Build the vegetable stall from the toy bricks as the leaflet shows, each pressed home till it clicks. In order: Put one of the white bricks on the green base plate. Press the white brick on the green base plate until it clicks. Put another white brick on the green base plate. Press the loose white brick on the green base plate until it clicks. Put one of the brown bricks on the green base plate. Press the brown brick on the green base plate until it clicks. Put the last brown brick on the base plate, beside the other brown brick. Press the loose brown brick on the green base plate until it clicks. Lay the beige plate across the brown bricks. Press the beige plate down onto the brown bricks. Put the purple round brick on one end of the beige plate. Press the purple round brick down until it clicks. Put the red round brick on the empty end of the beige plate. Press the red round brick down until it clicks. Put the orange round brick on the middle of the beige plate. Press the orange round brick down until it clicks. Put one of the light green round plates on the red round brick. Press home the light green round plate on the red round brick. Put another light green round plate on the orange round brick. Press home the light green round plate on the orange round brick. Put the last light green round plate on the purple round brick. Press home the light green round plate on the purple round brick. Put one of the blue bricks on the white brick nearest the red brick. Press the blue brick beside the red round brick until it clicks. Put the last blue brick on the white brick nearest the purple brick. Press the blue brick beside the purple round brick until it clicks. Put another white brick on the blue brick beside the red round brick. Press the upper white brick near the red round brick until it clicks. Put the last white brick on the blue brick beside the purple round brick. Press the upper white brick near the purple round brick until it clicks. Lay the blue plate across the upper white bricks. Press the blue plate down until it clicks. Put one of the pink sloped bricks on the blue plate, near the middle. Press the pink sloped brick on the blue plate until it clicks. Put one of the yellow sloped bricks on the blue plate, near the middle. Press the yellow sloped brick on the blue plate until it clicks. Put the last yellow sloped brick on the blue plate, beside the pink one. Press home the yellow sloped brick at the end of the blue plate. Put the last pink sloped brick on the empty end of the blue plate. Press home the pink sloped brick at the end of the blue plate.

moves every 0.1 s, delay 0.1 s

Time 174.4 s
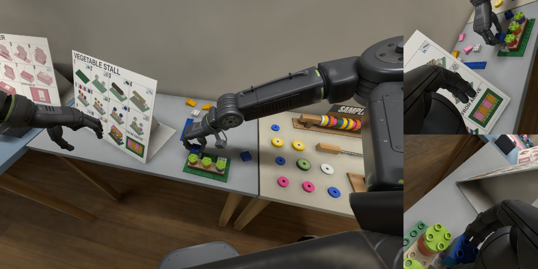C550 R495614331500600500402500522026t512515605i519555605m505554606r491535547l482535543e583536315 L426581313500600500423500436054t512494604i520427605m506427605r492466555l482467550e373540234 E490550

R500513497e499514503
R500509498e501513502
R501506499e502511501
R501505499
R501504499
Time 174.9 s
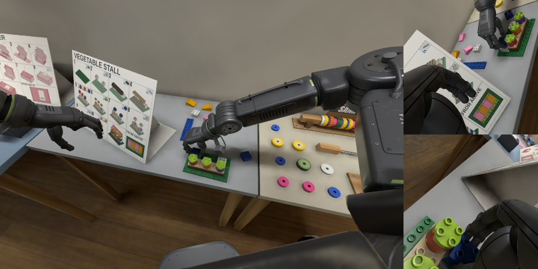C550 R494619331500600500403500522026t512515605i519555605m505554606r491535547l482535543e583542316 L426581313500600500423500436054t512494604i520427605m506427605r492466555l482467550e373540234 E490550

R501504499
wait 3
Rt501519496i500491498m500490496r500501500
R501502499t500507499i500497499m500497499
R501501499t500499500i500501500m500501500r500499500
R501499499t500499500i499501500m500501500r500499500
R501493499t500499500i499502500m500502500
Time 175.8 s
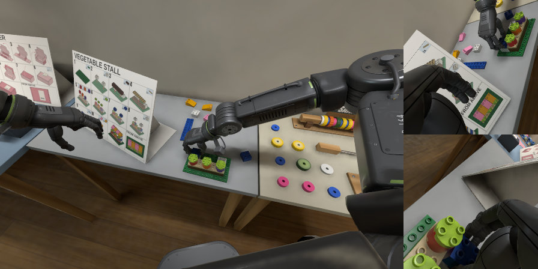C550 R494620331500600500403500522030t512513605i519556605m505555606r491535547l482535543e583542316 L426581313500600500423500436054t512494604i520427605m506427605r492466555l482467550e373540235 E490550

R501485499t500498500i500502500m500502500
R505479498t500495500i500507500m500507500r500500501l500500501
R511478497t501494500i500509500m500511500r500499503
R518485495t501498500i500508500m500509499r500501504l500498504
R522493495t501502500i501504500r500499505l501497504
